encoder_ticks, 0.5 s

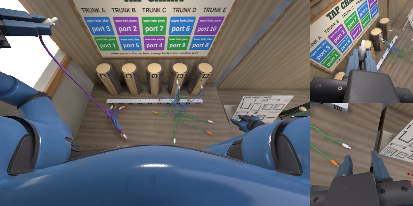R joints 69 -1 128 32 -105 -83, 315 -520 1108, 57 -8 -82, 36 -87 34, 42. L joints 51 64 132 104 -111 -11, 403 295 1593, 63 -66 -40, -77 -47 -43, 15. Torso joints 831. Base. Head 0 62. Camera 95 0 1738, 47 0 -88, 0 -100 0
2838,2032,3501,2409,851,1102,42,2633,2773,3549,3234,789,1920,15,831,0,0,2048,2048,2753

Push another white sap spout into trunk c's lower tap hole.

2639,2077,3467,2447,867,1182,50,2633,2774,3549,3234,788,1920,0,831,0,0,2048,2048,2752
